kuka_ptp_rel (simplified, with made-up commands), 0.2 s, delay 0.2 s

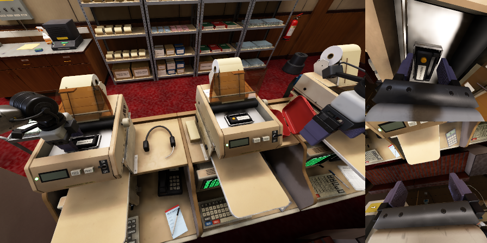R joints 156 72 -126 120 -61 105 -134, 351 -380 404, 0 0 -100, 0 -100 0, 94. L joints 115 45 -124 86 -71 77 -57, 586 336 225, 0 1 -100, 100 0 0, 55. Torso joints 554. Base. Camera 237 -15 650, 65 -13 -75, -19 -98 0

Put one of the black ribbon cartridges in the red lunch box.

L: GRIP(39.0)
